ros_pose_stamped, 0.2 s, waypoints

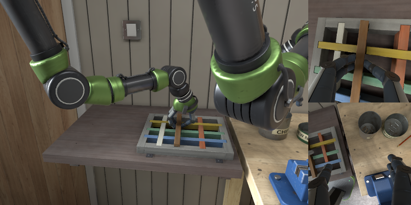R 664 -186 212, 29 14 -95, 41 -91 -1, 126, tips 0 -75 146, 12 74 147, -12 74 147. L 597 119 38, 17 35 -92, 59 -79 -19, 13, tips 0 15 144, 12 -15 146, -12 -16 146. Base. Camera -79 -365 464, 69 63 -37, 67 -74 -1
right_pose: {position: {x: 0.6637, y: -0.1859, z: 0.2124}, orientation: {x: -0.965, y: -0.205, z: -0.156, w: 0.038}}
right_gripper: {position: 0.1261}
right_thumb: {thumb_x: 0.0000, thumb_y: -0.0748, thumb_z: 0.1456}
right_index: {index_x: 0.0115, index_y: 0.0736, index_z: 0.1467}
right_middle: {middle_x: -0.0115, middle_y: 0.0736, middle_z: 0.1467}
left_pose: {position: {x: 0.5975, y: 0.1188, z: 0.0378}, orientation: {x: -0.936, y: -0.292, z: -0.135, w: 0.143}}
left_gripper: {position: 0.0134}
left_thumb: {thumb_x: 0.0000, thumb_y: 0.0151, thumb_z: 0.1438}
left_index: {index_x: 0.0115, index_y: -0.0152, index_z: 0.1458}
left_middle: {middle_x: -0.0115, middle_y: -0.0156, middle_z: 0.1456}
base: {forward: 0.0000, left: 0.0000, turn_left: 0.000}

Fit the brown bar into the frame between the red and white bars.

right_pose: {position: {x: 0.6640, y: -0.1858, z: 0.2123}, orientation: {x: -0.965, y: -0.205, z: -0.156, w: 0.038}}
left_pose: {position: {x: 0.5982, y: 0.1174, z: 0.0346}, orientation: {x: -0.935, y: -0.293, z: -0.140, w: 0.144}}
left_gripper: {position: 0.0002}
left_thumb: {thumb_x: 0.0000, thumb_y: -0.0044, thumb_z: 0.1354}
left_index: {index_x: 0.0115, index_y: 0.0028, index_z: 0.1383}
left_middle: {middle_x: -0.0115, middle_y: 0.0019, middle_z: 0.1386}
